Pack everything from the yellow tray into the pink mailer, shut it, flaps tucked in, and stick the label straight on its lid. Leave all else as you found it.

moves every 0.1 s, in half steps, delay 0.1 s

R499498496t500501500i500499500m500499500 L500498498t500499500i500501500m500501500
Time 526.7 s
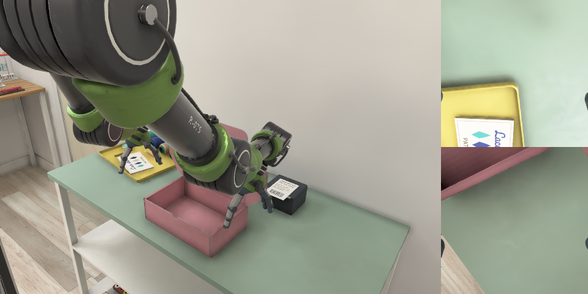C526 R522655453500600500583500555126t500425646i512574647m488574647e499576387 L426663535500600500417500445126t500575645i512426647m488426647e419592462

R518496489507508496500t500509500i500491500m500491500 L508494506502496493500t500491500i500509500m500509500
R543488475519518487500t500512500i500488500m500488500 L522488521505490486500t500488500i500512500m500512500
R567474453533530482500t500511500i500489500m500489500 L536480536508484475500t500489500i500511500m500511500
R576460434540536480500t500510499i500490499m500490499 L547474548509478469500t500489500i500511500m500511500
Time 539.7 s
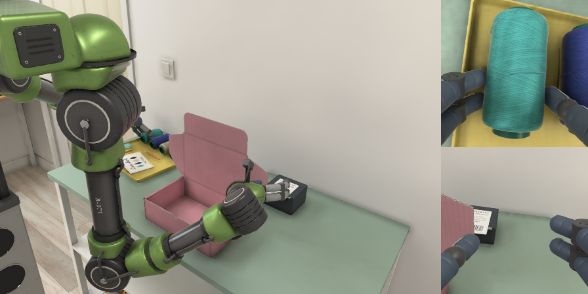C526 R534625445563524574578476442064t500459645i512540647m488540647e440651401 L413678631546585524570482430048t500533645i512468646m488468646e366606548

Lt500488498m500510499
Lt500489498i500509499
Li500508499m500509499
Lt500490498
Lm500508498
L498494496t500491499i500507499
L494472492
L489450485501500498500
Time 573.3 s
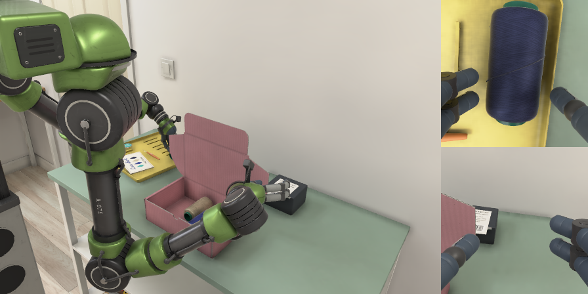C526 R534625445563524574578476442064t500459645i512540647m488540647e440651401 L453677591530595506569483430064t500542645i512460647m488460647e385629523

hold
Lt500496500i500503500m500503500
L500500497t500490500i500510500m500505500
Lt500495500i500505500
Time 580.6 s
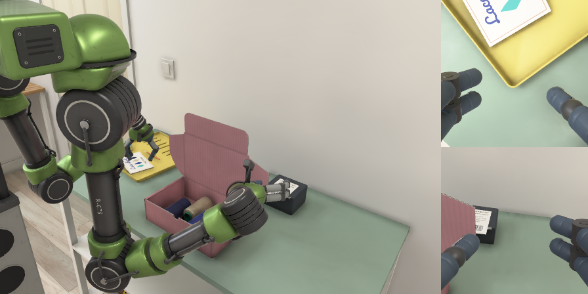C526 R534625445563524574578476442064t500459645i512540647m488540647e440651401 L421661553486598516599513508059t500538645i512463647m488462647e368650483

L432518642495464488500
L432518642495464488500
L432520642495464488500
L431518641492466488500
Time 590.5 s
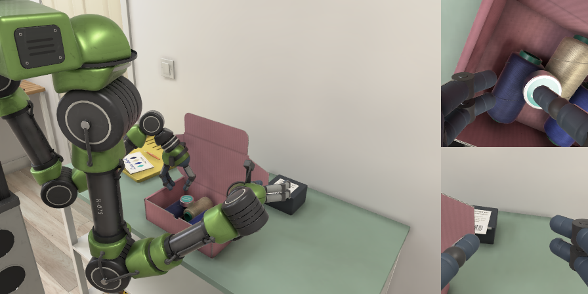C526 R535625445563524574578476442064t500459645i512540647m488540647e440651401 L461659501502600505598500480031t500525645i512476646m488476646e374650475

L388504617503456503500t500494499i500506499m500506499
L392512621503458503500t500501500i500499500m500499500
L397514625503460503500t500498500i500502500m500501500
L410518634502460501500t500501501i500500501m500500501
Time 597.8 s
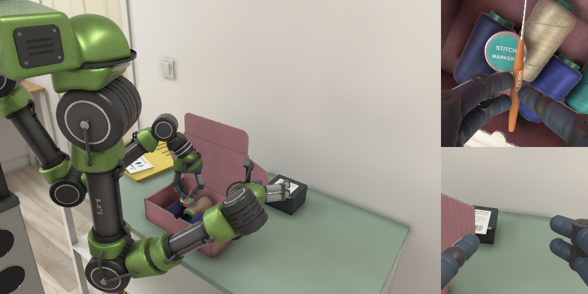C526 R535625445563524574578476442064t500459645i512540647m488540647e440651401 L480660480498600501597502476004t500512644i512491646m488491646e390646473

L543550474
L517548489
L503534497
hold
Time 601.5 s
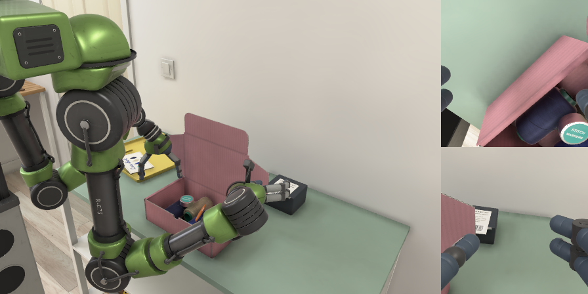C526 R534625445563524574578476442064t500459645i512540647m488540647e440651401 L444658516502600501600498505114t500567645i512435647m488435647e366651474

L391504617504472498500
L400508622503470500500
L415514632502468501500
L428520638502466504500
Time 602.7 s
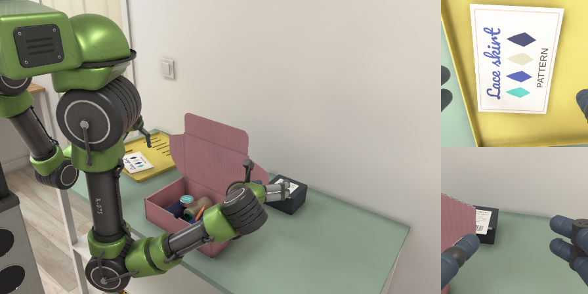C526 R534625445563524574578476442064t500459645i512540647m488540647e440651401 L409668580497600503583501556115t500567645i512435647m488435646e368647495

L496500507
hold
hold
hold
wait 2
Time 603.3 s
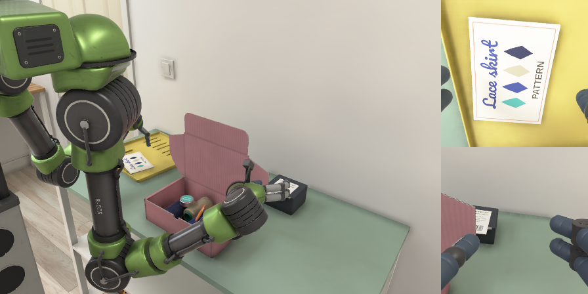C526 R534625445563524574578476442064t500459645i512540647m488540647e440651401 L409668581497600503582501557115t500567645i512435647m488435646e368647495

L501500498
hold
hold
L498498499
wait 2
L497520497
L497540497500498500500
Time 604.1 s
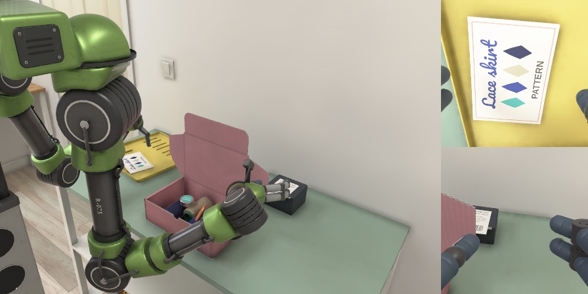C526 R534625445563524574578476442064t500459645i512540647m488540647e440651401 L409668581497600503582501557115t500567645i512435647m488435646e368647495

L495562496500496500500
L497566497
L497558497
L496540499
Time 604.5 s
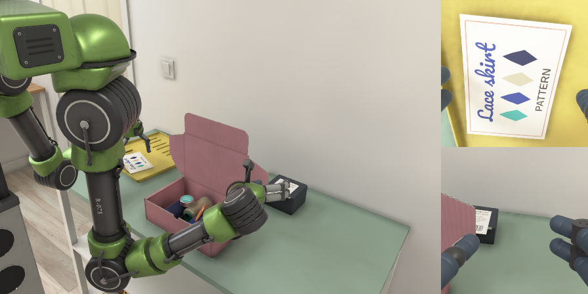C526 R534625445563524574578476442064t500459645i512540647m488540647e440651401 L408679581496600503581501559115t500567645i512435647m488435646e367648491

L497522500
hold
hold
Lt500496500i500504500m500505500
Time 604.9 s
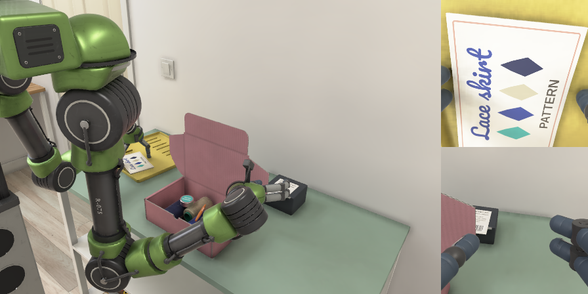C526 R534625445563524574578476442064t500459645i512540647m488540647e440651401 L408683581496600503581501559115t500567645i512435647m488435646e367648491

Lt500488500i500512500m500512500
Lt500488500i500512500m500512500
L498500499t500492500i500506500m500501500
Lt500498501i500500501m500501501
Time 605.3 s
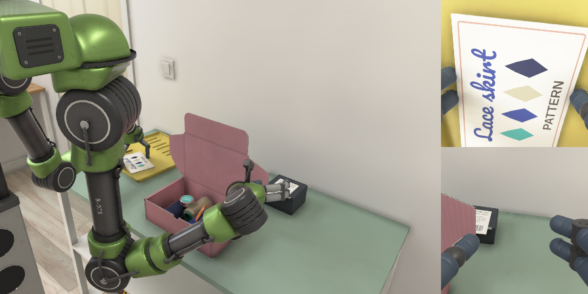C526 R534625445563524574578476442064t500459645i512540647m488540647e440651401 L408683581496600503581501559101t500560645i512442646m488442646e367648491

Lt500494502i500503501m500504501
Lt500493502i500506502m500508502
Li500507501m500508501
Lt500491501i500508501m500509501
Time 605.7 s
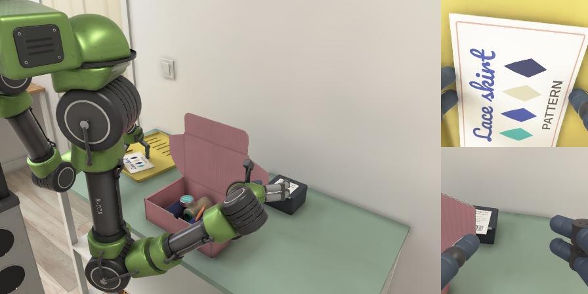C526 R534625445563524574578476442064t500459645i512540647m488540647e440651401 L408683581496600503581501559101t500559646i512441647m488441647e367648491

hold
hold
L502474491500502500500
L505450478501506498500
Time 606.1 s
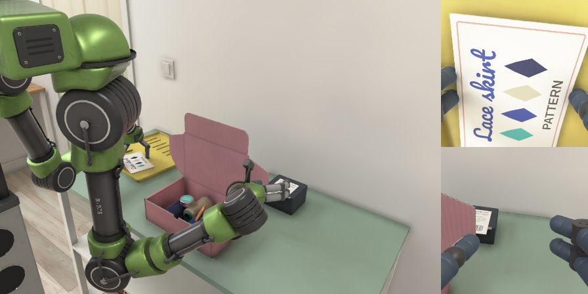C526 R534625445563524574578476442064t500459645i512540647m488540647e440651401 L408682581496600503581501559100t500559646i512442647m488442647e367648491

L516436440503518500500
L526438401503530500500t500492500i500506500m500507500
L533446371502542501500t500494500i500506500m500506500
L535452362502546501500t500503499i500498499m500498499
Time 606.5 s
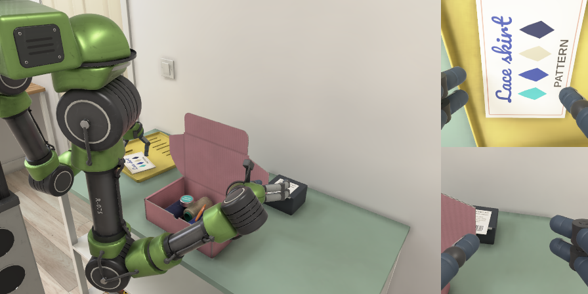C526 R534625445563524574578476442064t500459645i512540647m488540647e440651401 L412671567497600506589500546081t500549647i512450647m488451647e365650484

L526468399500534500500t500503499i500499499m500498499
Lt500504499
L503496484
hold
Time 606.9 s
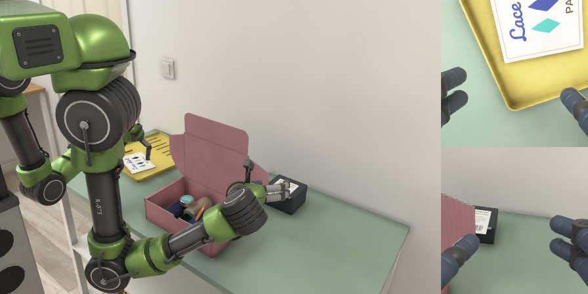C526 R534625445563524574578476442064t500459645i512540647m488540647e440651401 L416667554498600506595500532085t500552646i512449647m488449646e363651478

hold
hold
L490500521498494499500t500506500i500494500m500494500
L483504548498488499500t500514500i500486500m500486500
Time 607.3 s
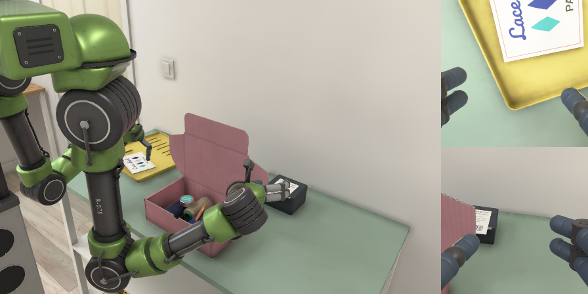C526 R534625445563524574578476442064t500459645i512540647m488540647e440651401 L415668555498600506595500533087t500553646i512448647m488449646e364651478

L472508583497480497500t500514500i500486500m500485500
L463510605494474498500i500490500m500490500
L457510619494470498500
L456510620495468496500
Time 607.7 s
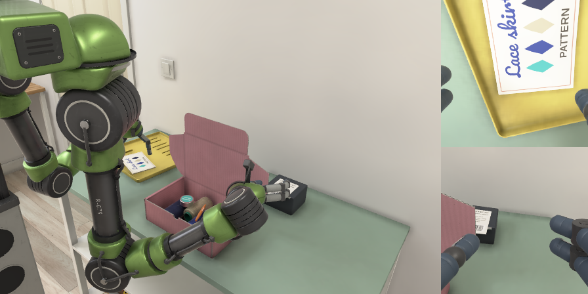C526 R534625445563524574578476442064t500459645i512540647m488540647e440651401 L410669572499600502589500546115t500567646i512434647m488434647e366649489

L460508603497472497500
L468506581498478499500
L481502547
hold
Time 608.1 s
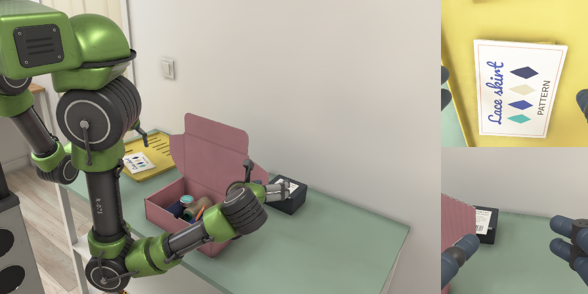C526 R534625445563524574578476442064t500459645i512540647m488540647e440651401 L404671587500600500582500558115t500567646i512434647m488434647e367646500

hold
hold
hold
hold
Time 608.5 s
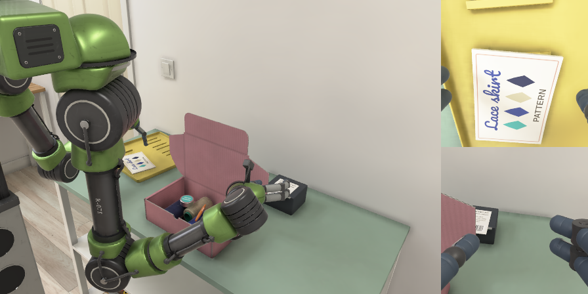C526 R534625445563524574578476442064t500459645i512540647m488540647e440651401 L404671588500600500581500558115t500567646i512434647m488434647e367645500

L497518503
L495536506
L494552508
L495554506
L497548503
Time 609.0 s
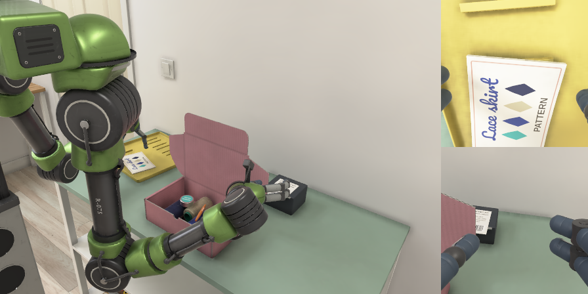C526 R534625445563524574578476442064t500459645i512540647m488540647e440651401 L404677589500600500581500558115t500567646i512434647m488434647e367646499

L497536500
hold
L498508499
hold
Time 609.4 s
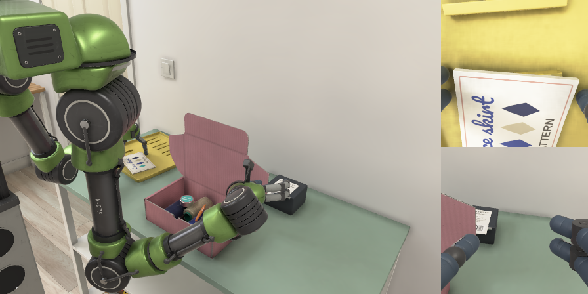C526 R534625445563524574578476442064t500459645i512540647m488540647e440651401 L403683589500600500581500558116t500567646i512434647m488434647e366646498

hold
Lt500496500i500504500m500504500
Lt500488500i500512500m500512500
hold
Lt500489500i500513500m500513500
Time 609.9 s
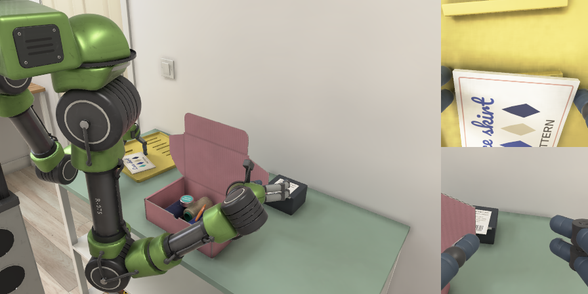C526 R534625445563524574578476442064t500459645i512540647m488540647e440651401 L403683589499600500581500558102t500559646i512440646m488440646e367646498

Lt500499501i500501501m500502501
L500500500t500495501i500503501m500504501
Lt500491502i500506502m500506502
hold
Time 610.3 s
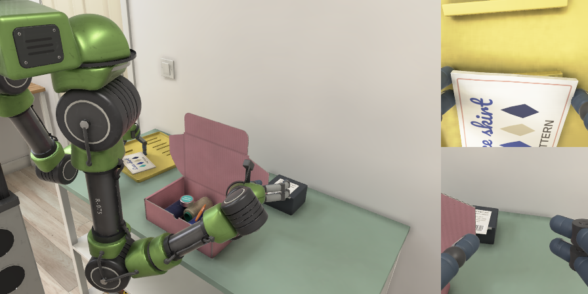C526 R534625445563524574578476442064t500459645i512540647m488540647e440651401 L404683590499600500581500558101t500559646i512440646m488441646e367646498

Lt500490501i500509501m500509501
hold
hold
Lt500491500i500509501m500509501
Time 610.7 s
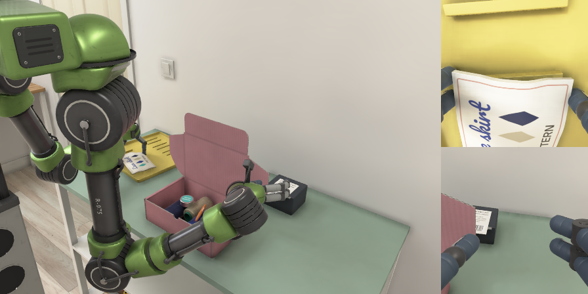C526 R534625445563524574578476442064t500459645i512540647m488540647e440651401 L403683590500600500581500558096t500556646i512443647m488442646e367646498

hold
Lt500491500i500509501m500510501
L498500499
L497490500500498497500t500492501i500510501m500511501
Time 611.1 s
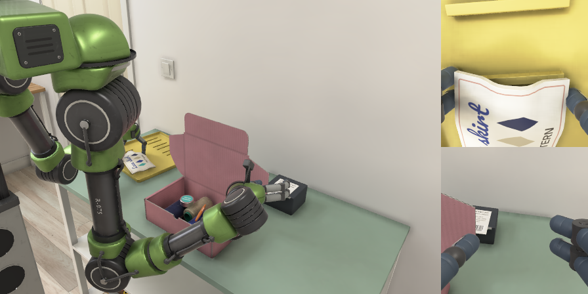C526 R534625445563524574578476442064t500459645i512540647m488540647e440651401 L403683590499600500581500558091t500553646i512445647m488444646e367646498

L492480504
L476478516500494500500t500491500i500507500m500510500
L460482529500488500500
L445490540500484500500
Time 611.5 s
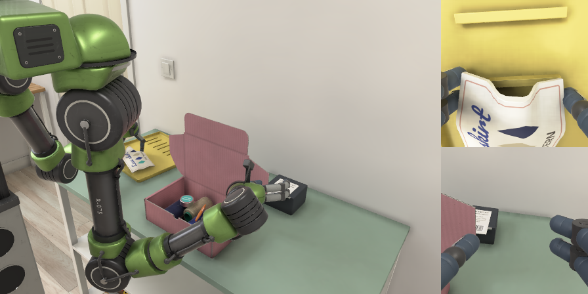C526 R534625445563524574578476442064t500459645i512540647m488540647e440651401 L400680592500600500579500561082t500549646i512451647m488449647e366645500

L440496546500482500500i500503500
L439498548500484500500t500497500i500502500m500504500
L443502543502484501500t500499500i500501500
L459510530502488501500i500500499m500503500
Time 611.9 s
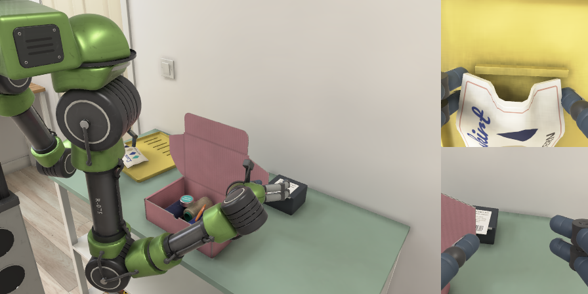C526 R534625445563524574578476442064t500459645i512540647m488540647e440651401 L390680600500600500573500569082t500550645i512451647m488449646e364644505

L475518518t500499500m500502500
L489516507t500498500i500501500m500501500
Lt500499500i500501501m500500501
Lt500499500i500500501m500499500
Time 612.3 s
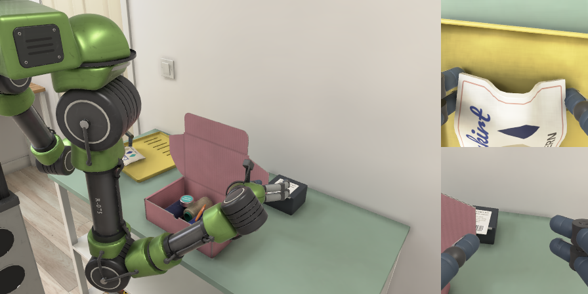C526 R534625445563524574578476442064t500459645i512540647m488540647e440651401 L387683603500600500571500571088t500553645i512448646m488447646e363643506

Lt500501500i500499500m500498500
Lt500502500i500499500m500498500
Lt500511500i500491500m500490500
Lt500513500i500488500m500488500
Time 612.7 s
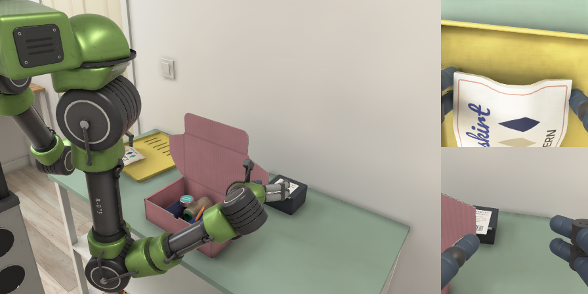C526 R534625445563524574578476442064t500459645i512540647m488540647e440651401 L387683603500600500571500571100t500559645i512442646m488442646e363643506

Lt500513500i500487500m500486500
Lt500506500i500495500m500495500
Lt500500501i500501500m500501500
Lt500497501m500504500
hold
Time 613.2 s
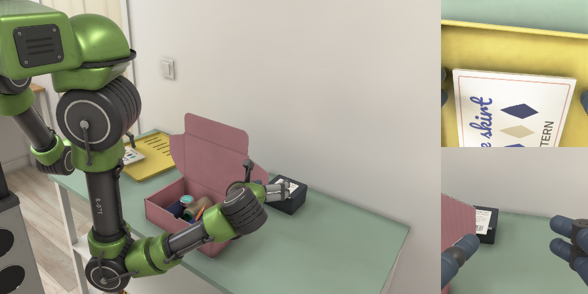C526 R534625445563524574578476442064t500459645i512540647m488540647e440651401 L387683603500600500571500571119t500569645i512433647m488432647e363643506

L498496499
L501492496
L517478480
L535466462
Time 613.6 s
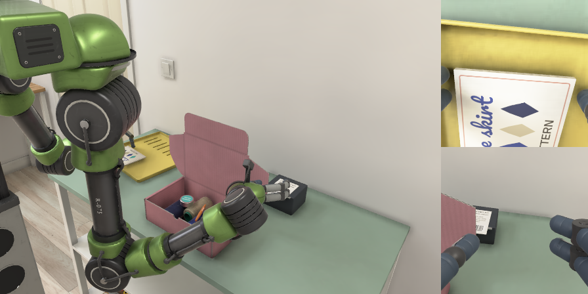C526 R534625445563524574578476442064t500459645i512540647m488540647e440651401 L387681602500600500571500571116t500568646i512434647m488434647e363643506

L551464446
L556472443
L542484457
hold
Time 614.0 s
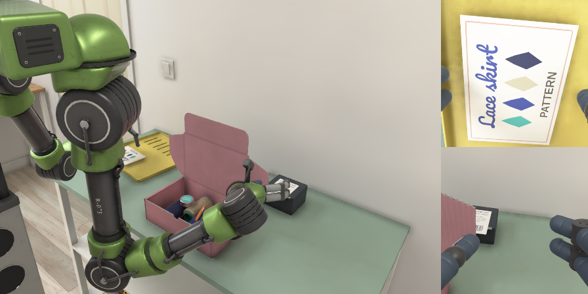C526 R534625445563524574578476442064t500459645i512540647m488540647e440651401 L396676593500600501571500571116t500568646i512434647m488434647e365646500

hold
hold
hold
L499514502500498500500i500501500
